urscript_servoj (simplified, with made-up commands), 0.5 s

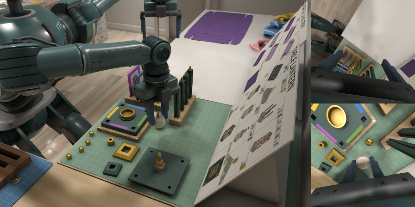R joints 111 12 -110 79 -67 79 -88, 499 -25 80, 1 0 -100, 51 86 0, 36. L joints 134 61 -109 110 117 -102 -16, 380 282 202, 0 0 -100, 91 42 0, 110. Torso joints 256. Base. Camera 761 -589 563, -35 74 -57, 91 41 -3
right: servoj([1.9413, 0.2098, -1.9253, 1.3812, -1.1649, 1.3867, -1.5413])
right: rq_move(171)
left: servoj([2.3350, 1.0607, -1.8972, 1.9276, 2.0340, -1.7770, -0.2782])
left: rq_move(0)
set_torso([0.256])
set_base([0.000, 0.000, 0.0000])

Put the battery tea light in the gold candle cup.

right: servoj([2.0604, 0.2366, -1.8861, 1.7917, -1.1330, 1.3036, -1.1905])
right: rq_move(181)
left: servoj([2.3342, 1.0602, -1.8976, 1.9275, 2.0329, -1.7761, -0.2782])
